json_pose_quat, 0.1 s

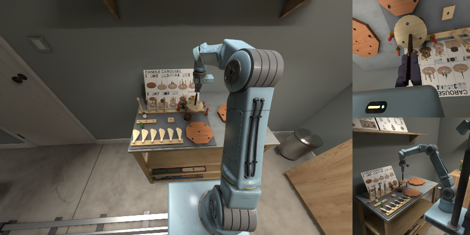R 603 32 263, 0 0 -100, -5 100 0, 5. Base. Camera 20 181 661, 68 -3 -73, -5 -100 0
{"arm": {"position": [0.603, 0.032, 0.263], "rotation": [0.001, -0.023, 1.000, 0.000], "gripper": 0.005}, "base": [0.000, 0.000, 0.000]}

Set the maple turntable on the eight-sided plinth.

{"arm": {"position": [0.609, -0.032, 0.270], "rotation": [0.000, -0.028, 1.000, 0.000], "gripper": 0.000}}
